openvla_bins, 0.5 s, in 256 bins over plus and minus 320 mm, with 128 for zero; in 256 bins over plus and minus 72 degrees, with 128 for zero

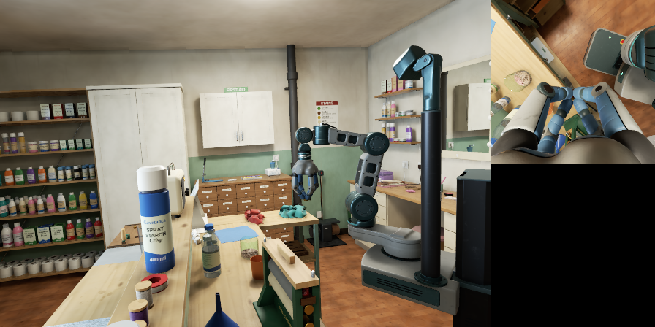R 262 139 1219, 6 99 10, 30 8 -95, 7, tips 0 -13 157, 13 0 156, 0 14 156, -13 0 156. Base. Camera 564, -6 -99 -10

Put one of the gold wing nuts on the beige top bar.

129 128 129 128 128 128 0 128 128 128 128 128 128 128 128 128 128 128 128 135 128 135
